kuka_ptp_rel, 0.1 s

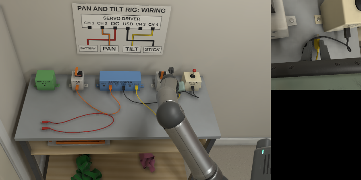R joints -10 40 -59 105 9 30 7, 449 -399 26, -3 -58 -81, -75 -52 40, 17. Torso joints 343. Camera 88 599 1154, 36 -57 -74, -80 -60 7

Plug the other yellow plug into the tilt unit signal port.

PTP_REL {A1 0.43, A2 -0.49, A3 0.25, A4 0.25, A5 0.08, A6 -0.23, A7 -0.41}
GRIP(16.7)
